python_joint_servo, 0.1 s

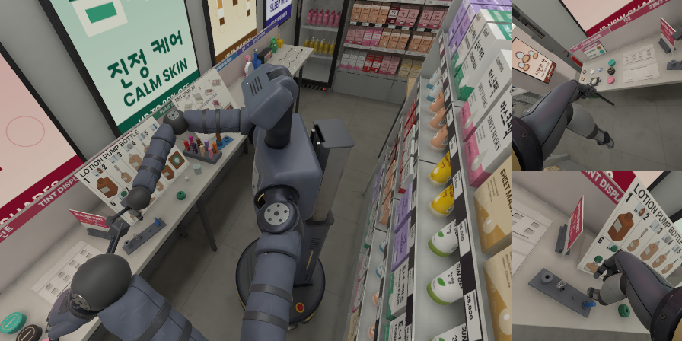R joints 94 5 -108 81 -118 94 -60, 592 -16 930, 3 -4 -100, 74 -67 5, 12, tips 15 28 125, 15 65 126, 6 43 75, -10 40 66, -21 39 60. L joints 76 75 -35 111 81 -98 29, 466 394 1184, 0 0 -100, -100 0 0, 96, tips 15 12 123, 21 -106 124, 4 -106 125, -13 -107 122, -28 -104 102. Torso joints 685. Base. Camera 143 551 1731, -3 -69 -72, -100 7 -3
right.servo_j([1.647, 0.080, -1.877, 1.414, -2.055, 1.641, -1.041])
right.gripper.move(0.012)
right.move_thumb(0.015, 0.028, 0.125)
right.move_index(0.015, 0.065, 0.126)
right.move_middle(0.006, 0.043, 0.075)
right.move_ring(-0.010, 0.040, 0.066)
right.move_little(-0.021, 0.039, 0.060)
left.servo_j([1.325, 1.316, -0.612, 1.941, 1.414, -1.719, 0.512])
left.gripper.move(0.096)
left.move_thumb(0.015, 0.012, 0.123)
left.move_index(0.021, -0.106, 0.124)
left.move_middle(0.004, -0.106, 0.125)
left.move_ring(-0.013, -0.107, 0.122)
left.move_little(-0.028, -0.104, 0.102)
torso.move(0.685)
base.move(0.000, 0.000, 0.000)

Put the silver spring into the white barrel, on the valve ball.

right.servo_j([1.588, -0.036, -1.873, 1.224, -2.097, 1.590, -1.107])
right.move_index(0.015, 0.066, 0.126)
right.move_little(-0.021, 0.039, 0.059)
left.servo_j([1.314, 1.316, -0.604, 1.944, 1.412, -1.717, 0.514])
torso.move(0.686)
